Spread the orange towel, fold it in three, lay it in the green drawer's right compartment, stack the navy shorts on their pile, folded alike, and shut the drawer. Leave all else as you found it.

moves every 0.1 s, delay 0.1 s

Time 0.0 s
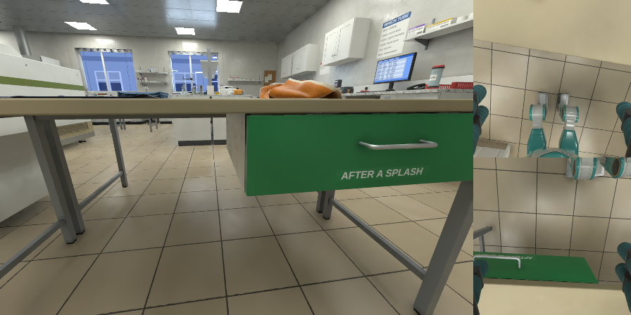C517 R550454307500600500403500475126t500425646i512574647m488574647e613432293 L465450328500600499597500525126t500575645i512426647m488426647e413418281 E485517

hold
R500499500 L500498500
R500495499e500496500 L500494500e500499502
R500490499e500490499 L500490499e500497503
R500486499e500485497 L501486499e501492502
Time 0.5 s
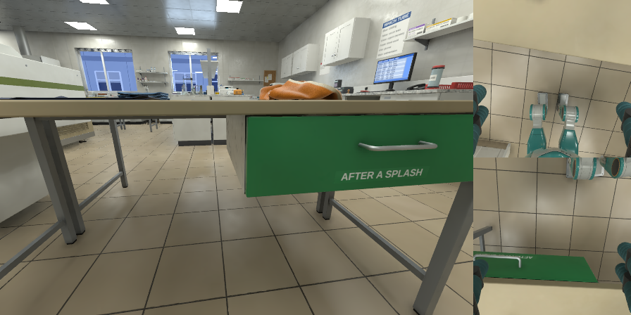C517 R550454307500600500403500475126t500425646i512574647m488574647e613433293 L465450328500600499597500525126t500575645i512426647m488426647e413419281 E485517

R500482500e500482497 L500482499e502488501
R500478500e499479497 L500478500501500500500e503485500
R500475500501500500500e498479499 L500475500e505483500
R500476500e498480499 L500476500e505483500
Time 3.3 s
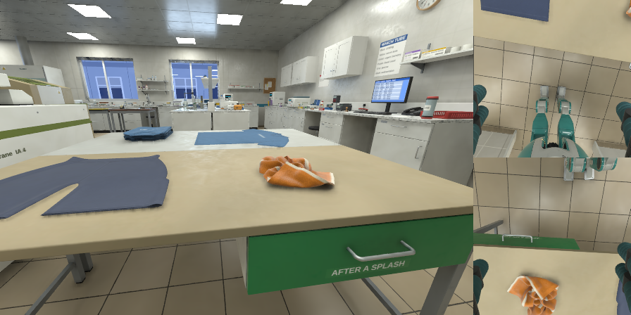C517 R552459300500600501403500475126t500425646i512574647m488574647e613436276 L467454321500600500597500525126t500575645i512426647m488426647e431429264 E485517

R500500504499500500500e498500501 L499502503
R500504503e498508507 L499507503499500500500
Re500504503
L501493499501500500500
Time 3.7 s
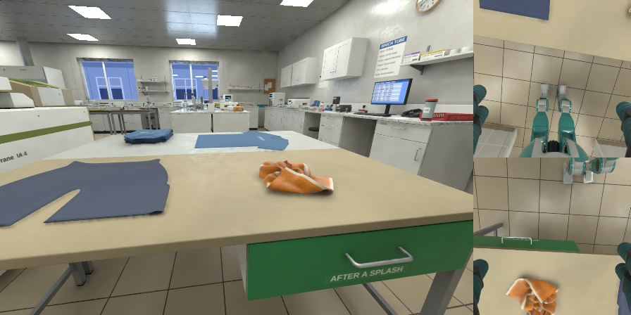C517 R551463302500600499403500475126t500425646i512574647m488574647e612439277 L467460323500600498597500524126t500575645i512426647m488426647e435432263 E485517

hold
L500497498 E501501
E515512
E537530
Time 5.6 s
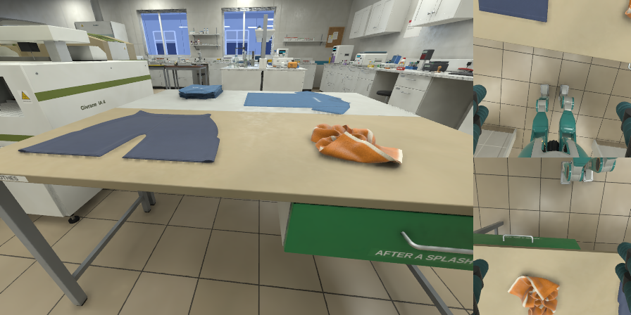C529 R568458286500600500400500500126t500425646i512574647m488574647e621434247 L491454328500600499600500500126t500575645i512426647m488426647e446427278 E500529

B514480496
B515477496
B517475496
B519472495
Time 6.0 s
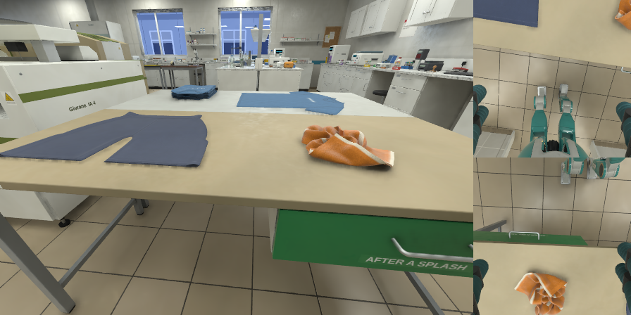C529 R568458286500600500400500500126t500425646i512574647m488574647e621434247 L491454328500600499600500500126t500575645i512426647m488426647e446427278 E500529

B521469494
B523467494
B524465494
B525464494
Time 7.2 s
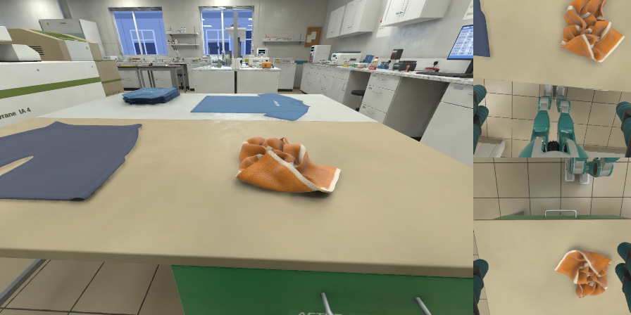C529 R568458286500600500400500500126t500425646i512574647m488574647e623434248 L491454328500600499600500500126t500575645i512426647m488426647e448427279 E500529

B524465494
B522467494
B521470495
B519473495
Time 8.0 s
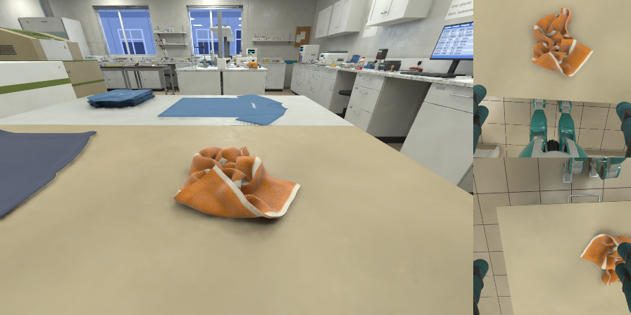C529 R568458286500600500400500500126t500425646i512574647m488574647e621434247 L491454328500600499600500500126t500575645i512426647m488426647e447427278 E500529

B508487498
B506491498
B504495499
hold
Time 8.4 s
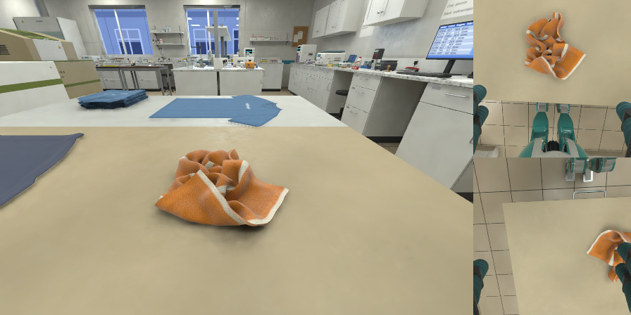C529 R568458286500600500400500500126t500425646i512574647m488574647e620434247 L491454328500600499600500500126t500575645i512426647m488426647e446427278 E500529

hold
hold
hold
L501500500
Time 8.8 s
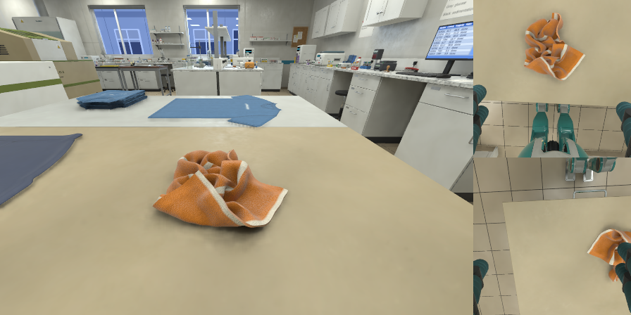C529 R568458286500600500400500500126t500425646i512574647m488574647e621434247 L491454328500600499600500500126t500575645i512426647m488426647e446427278 E500529

hold
hold
hold
E500505
E500524
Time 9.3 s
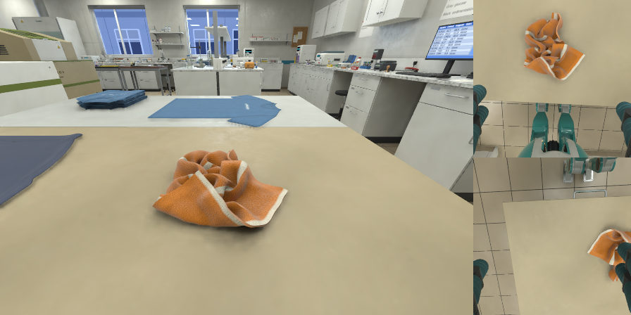C529 R568458286500600500400500500126t500425646i512574647m488574647e621434247 L491454328500600499600500500126t500575645i512426647m488426647e446427278 E500529

E500551
E500572
E500573
E500552
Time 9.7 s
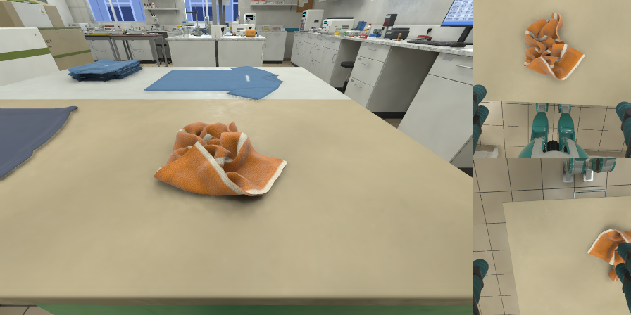C538 R568454288500600500400500500126t500425646i512574647m488574647e621431248 L491450329500600499600500500126t500575645i512426647m488426647e446423279 E500538

hold
hold
hold
hold
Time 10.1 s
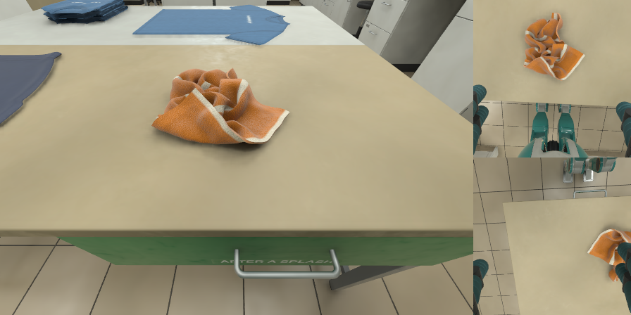C549 R568451289500600500400500500126t500425646i512574647m488574647e621427250 L491447331500600499600500500126t500575645i512426647m488426647e446420280 E500548

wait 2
R498504502t500503500i500497500m500497500 L499503500500498500500t500497500i500503500m500503500
R495509504500499500500t500512500i500489500m500489500e499499501 L499507500500495500500t500488500i500512500m500512500
R492514507i500488500m500488500e498498501 L498512501499493501500t500488500i500512500m500512500e494499500
R490518510500499500500t500510499i500489499m500489499e497500505 L497516501499490501500t500490500i500511500m500511500e493497499
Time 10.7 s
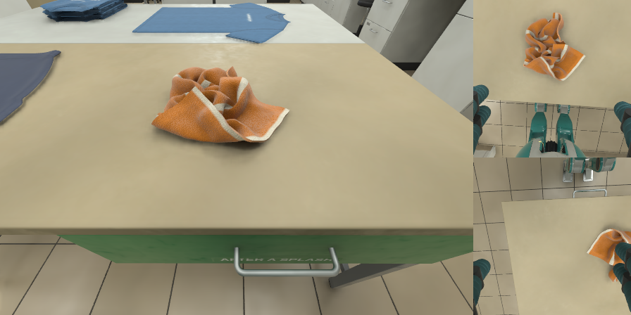C549 R567453290500600500400500499122t500430646i512569647m488569647e620427250 L491448331500600499600500503123t500571646i512431647m488431647e444420281 E500549

R487524512500498500500t500507499i500490499m500490499 L496519501499487501500t500493500i500511500m500511500e490500500
R484528514500497500500t500506500i500489500m500489500 L495524501499485501500t500494500i500511500m500511500e488504502
R482531516500497500500t500506500i500488500m500488500 L495528502498483501500t500494500i500511500m500511500
R482531517t500506500i500487500m500487500 L495526502499483501500t500494500i500511500m500511500
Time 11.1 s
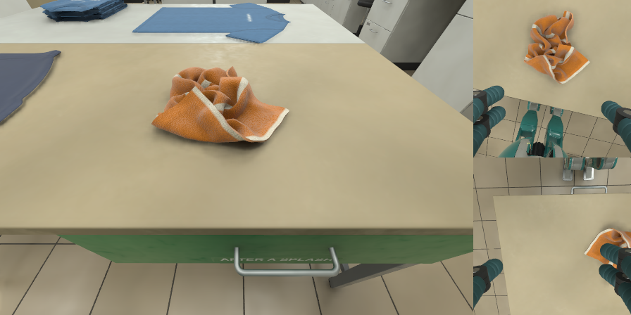C549 R561463295500600499400500497096t500441645i512555646m488555646e618429255 L489457331498600497598503522096t500559646i512446647m488446647e441421281 E500549

R483532516500498500500t500508500i500488500m500488500 L495527502499483501500t500493500i500511500m500511500
R483532515500497500500t500508500i500488500m500488500 L495526501499483501500t500492500i500511500m500511500
R482532516501497501500t500509500i500495500m500495500 L495526501498483501500t500491500i500510500m500510500
R482531516501497501500t500509500i500495500m500495500 L495526501498483501500t500491500i500505500m500505500
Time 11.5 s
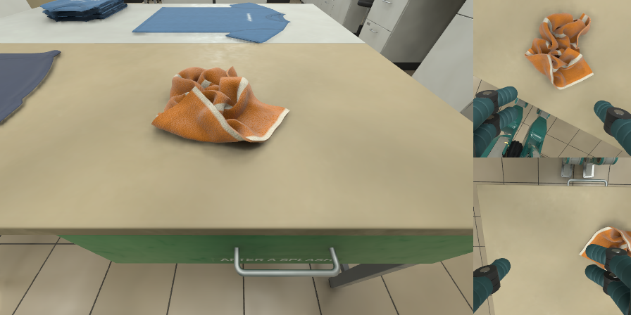C549 R554476302501600499400501493073t500450646i512540647m488540647e614434263 L487468332497600495589505546075t500551646i512459647m488459647e436425283 E500549

R482531516t500509500i500497500m500497500e487511517 L496527502499483501500t500491500i500504500m500504500
R482532516500498500500t500509500i500497500m500497500e486511517 L495526502499483502500t500491500
R482532516500497500500t500503500i500496500m500496500 L494526501498483502500t500499499i500503499m500503499
R483532516500497500500t500510499i500490499m500490499 L495526501498483501500t500491498i500509498m500509498
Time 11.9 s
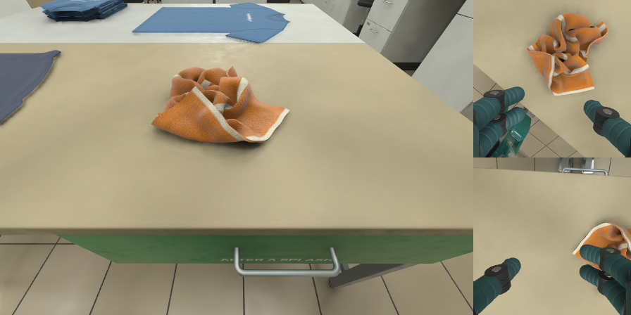C549 R546490309500600500401500489058t500460646i512536647m488536647e609439270 L485480332496600492574508567058t500540646i512465647m488465647e434430285 E500549

R483531516501497500500t500503500i500498500m500498500 L495527502499483501500t500497500i500502500m500502500
R482531516i500502500m500502500 L495527502499483501500t500490498i500506499m500506499
R482531515500498500500 L495526501499483501500t500501501i500496501m500496501
R482532515500497500500 L495526501499483502500
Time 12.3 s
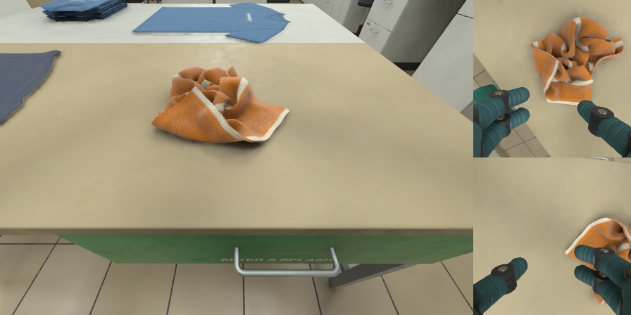C549 R538504316500600500401500485048t500466645i512531646m488531646e602447278 L483491333497599489554511584047t500534645i512469646m488469646e431435287 E500549

R483532516501497500500t500499500 L495527501498483502500
R483531516501498501500 L496526502499483501500
R483532516500498501500 L495526502499483501500
R482531516500497500500 L495526501499483501500
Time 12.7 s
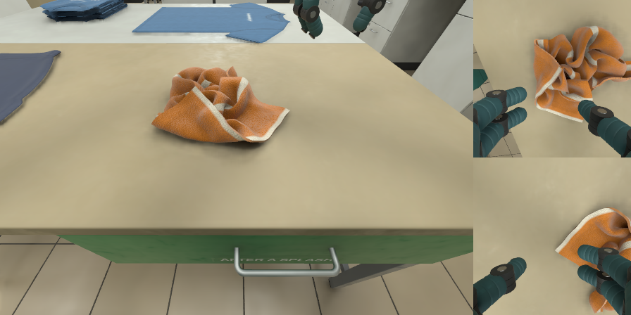C549 R530518323500600500402500481052t500465645i512534646m488534646e593455284 L481503333497599486530514594052t500535646i512466647m488466647e430440288 E500549

R482531515501497500500 L495526501499483501500
R483530515501497500500 L495525502499484501500
R486526513 L496521502499486501500
R489520510500499500500 L497517501499489501500
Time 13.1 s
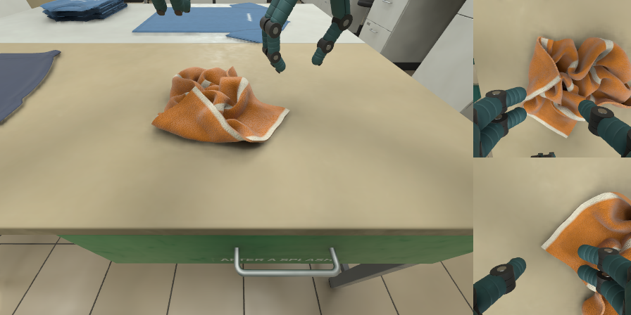C549 R523532330500600500403500477052t500465645i512534646m488534646e583463288 L479514334499599484505516599052t500536646i512466647m488466647e428445289 E500549

R492515507500499500500 L497513500499492501500
R494511505501499500500 L498509500499495501500
R497505503 L499504500500497500500
L500501500
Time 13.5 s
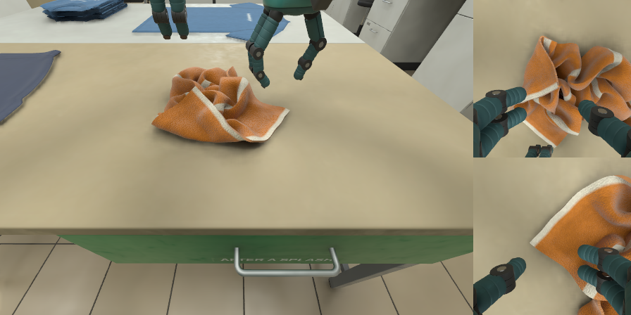C549 R519539333500600500403500475052t500465645i512534646m488534646e577468289 L477520334500598482491518598052t500536646i512466647m488466647e428449289 E500549

hold
hold
R500502499500498500500t500501500 L500502500500499500500t500495500i500504500m500504500
R499503499500495500500i500499500m500499500 L500504499499498500500t500492500i500507500m500507500
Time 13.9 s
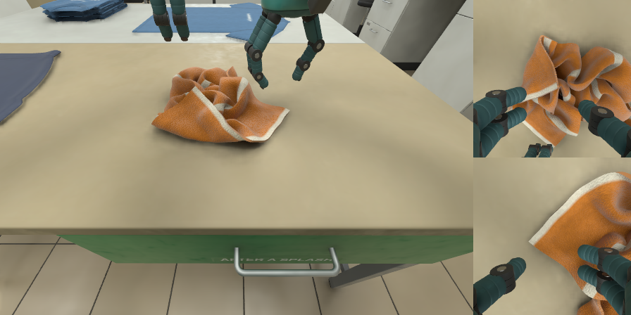C549 R518539334500600500403500475052t500465645i512534646m488534646e577468289 L477520334500599483490517598052t500535646i512466647m488466647e428449289 E500549

R499505499500492500500 L500506499499496500500t500493498i500505499m500505499
R499507499500490500500 L500508499499495499500t500497500i500503500m500503500
R499509498500487500500 L499511498499493499500t500495500i500505500m500505500
R498510498500484500500 L499512497498492499500
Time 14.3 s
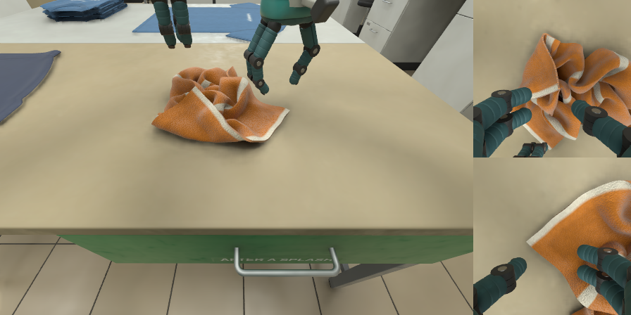C549 R518542333500600500407500463051t500465646i512533646m488533646e577469289 L477524334502598481484519597039t500528645i512472646m488472646e427450290 E500549

R498511498500483500500 L499513497498491499500t500498500i500501500m500501500
R498512498500483500500 L499514498498491499500t500489497i500508498m500508498
R498512498500483500500 L499514498498491499500t500499500i500502500m500502500
R498511497500483500500 L499515497498491499500t500494498i500505499m500505499
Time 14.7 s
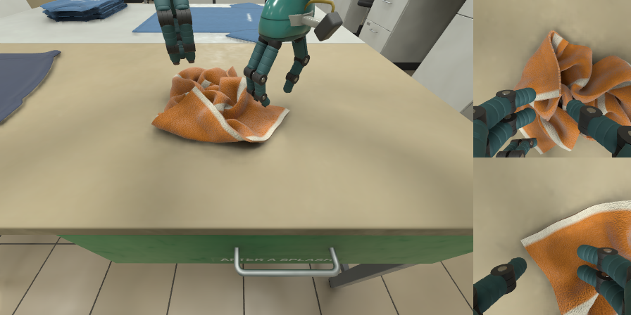C549 R517547332500600500420500440051t500465646i512533646m488533646e576472289 L477529333506598479472522593026t500521644i512478646m488478646e426453290 E500549

R498511497500483500500e498502500 L499515497498491499500t500504501i500498501m500498501
R498511498500483500500 L500513497499491499500
R499510498500486500500 L500511498499492499500
R499508498500489500500 L499509498499494500500
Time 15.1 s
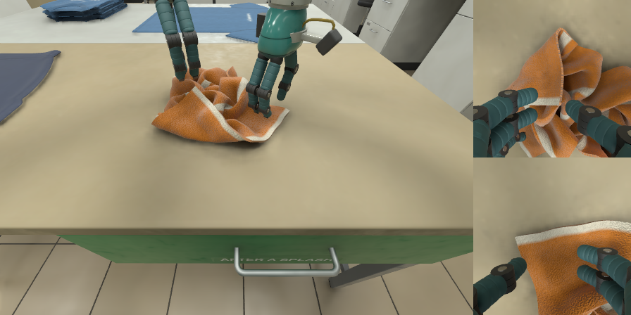C549 R516552331500600500439500421051t500465646i512533646m488533646e575475289 L477536331511597478458525587029t500523645i512477647m488477647e424458290 E500549

R499505499500491500500 L500507499499496500500
R500504499500494500500 L500505499499497499500
hold
hold
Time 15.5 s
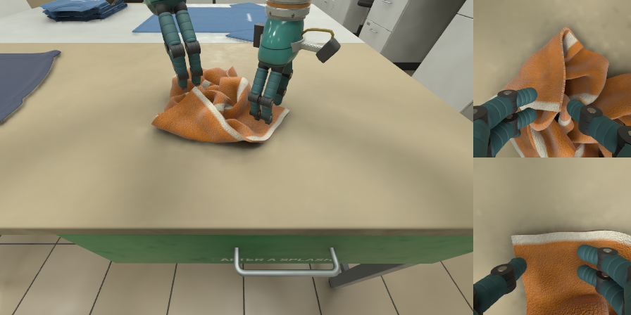C549 R516554330500600500447500415051t500465646i512533646m488533646e575475289 L477538331513596477454526585030t500524645i512477647m488477647e423459289 E500549

hold
R499500500 L500501500
R498501499 L500504500
R498501497 L500507499
R498502496 L501508498
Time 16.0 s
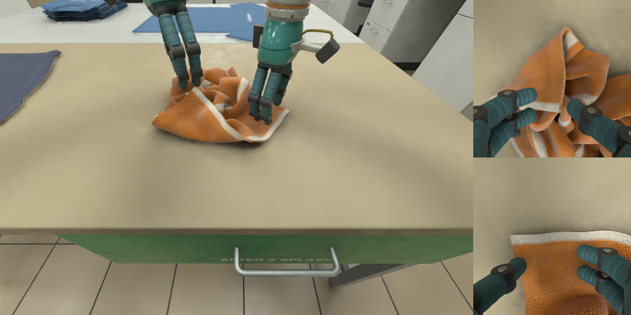C549 R516554330500600500447500415051t500465646i512533646m488533646e575476289 L477539331513596477454526585030t500524645i512477647m488477647e423460289 E500549

R498503497 L501509498
R499504498 L501511498
R500504499 L501511498
R500504499 L500509498
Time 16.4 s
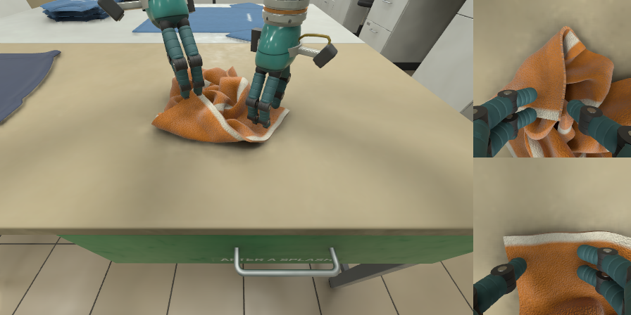C549 R515555329500600500447500415051t500465646i512533646m488533646e575476289 L477543330513597477454526585030t500524645i512477647m488477647e423462290 E500549

R500503500 L500506499
R500502500 L500504499
R500502500 L500502500
hold
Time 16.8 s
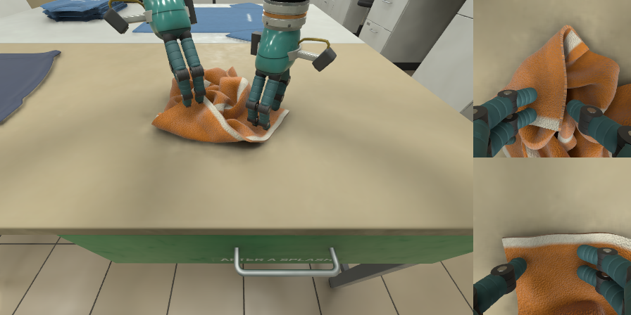C549 R515556329500600500447500415051t500465645i512533646m488533646e574477289 L477546329513596477454526585030t500524645i512477647m488477647e424463290 E500549

hold
Ri500501500
Rt500504500i500496500m500496500 Lt500497500i500504500m500504500
Rt500505500m500495500 L500500500t500496500i500505500m500505500
Rt500505500 L501500499t500496500i500505500m500505500
R500502500t500505500i500496500m500495500 Lt500496500i500505500m500505500
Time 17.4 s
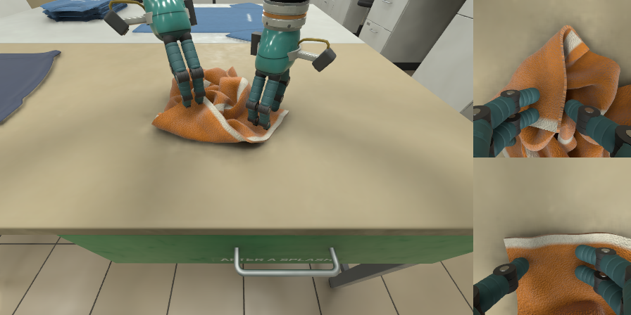C549 R515556329500600500447500415045t500468646i512531646m488530646e574477289 L477546329513596477454526585023t500521645i512480647m488480647e424464290 E500549

Rt500505500i500496500m500495500 Lt500496500i500505500m500505500
Rt500505500i500496500 L500500500t500496500i500505500m500505500
Rt500505500i500496500m500496500 L500501499t500496500i500505500m500505500
Rt500505500i500496500m500496500 L501500499t500496500i500505500m500505500
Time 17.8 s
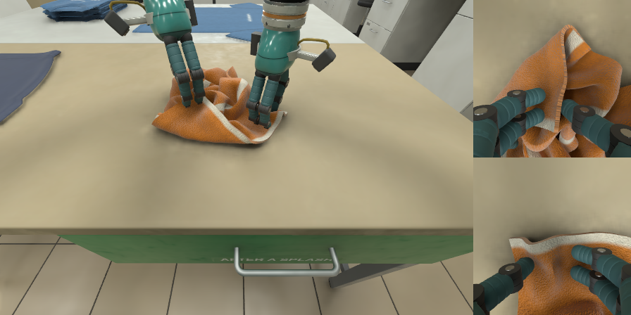C549 R515556329500600500447500415036t500474646i512527646m488526646e574477289 L478546329513596477454526585013t500516645i512486647m488486647e423463290 E500549

Rt500505500i500496500m500496500 L501500499t500496500i500505500m500505500
Rt500505500i500496500m500496500 Lt500496500i500505500m500505500
Rt500505500i500496500m500496500 L500500499t500496501i500505500m500506500
Rt500505500i500496500m500496500 L500499499t500496501i500506500m500506500
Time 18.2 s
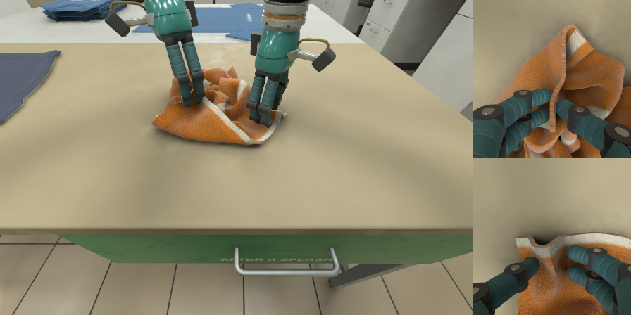C549 R515556329500600500447500415026t500479645i512523646m488522646e574477289 L478546328513597477454526585004t500512645i512491647m488491647e423463290 E500549

Rt500505500i500496500m500496500 Lt500495500i500506500m500506500
Rt500505500m500496500 L501499500t500493499i500507499m500508499
Rt500505500i500496500m500496500 L501499499t500492497i500507497m500508497
Rt500505500m500496500 Lt500482491i500514493m500515492
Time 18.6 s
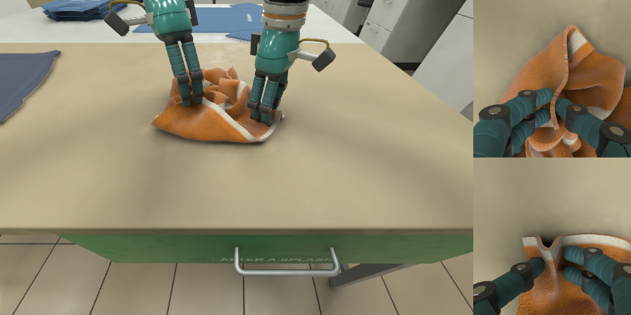C549 R515556329500600500447500415016t500485645i512519646m488518646e574477289 L478546328513597477454526585001t500511647i512493648m488493649e423463290 E500549

Rt500505500i500497500m500496500 L500499500t500473485i500521489m500522488
Rt500505500i500497500m500496500 Lt500471484i500523488m500524487
Rt500505500i500497501m500496500 L500498500
Rt500505500i500497501m500496500
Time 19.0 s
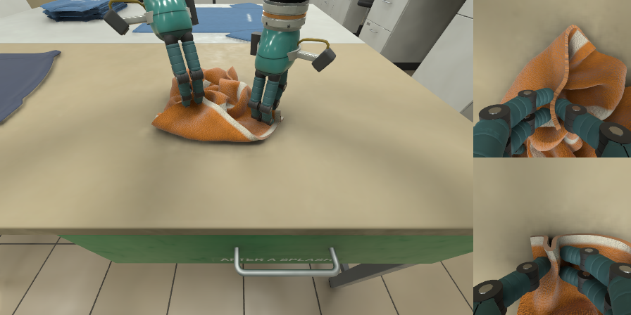C549 R515556329500600500447500415006t500491645i512515646m488514646e574477289 L478546328513597477454526585000t500510647i512494648m488492649e423463289 E500549

Rt500505500i500496500m500495500
Rt500501500i500495500 Lt500472484
Ri500494500m500494500 L500500501
Rm500498499
Ri500493499
Ri500493499 L500499500
R501499500t500507497i500495498m500494498 L500496500501501501500
